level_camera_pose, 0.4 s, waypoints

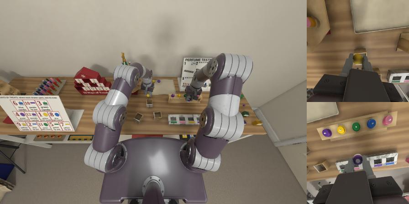R 268 631 437, 0 100 0, 100 0 0, 28. L -44 685 522, 0 100 -1, 97 0 -26, 29. Base. Head 0 57. Camera 788, 0 84 54, 100 0 0
R567658359500600500600500500028 L489671380500600499597500474029 B500500500 E500500

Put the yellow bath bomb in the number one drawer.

R567658359500600500600500500000 L489671380500600499597500474000 B415514499
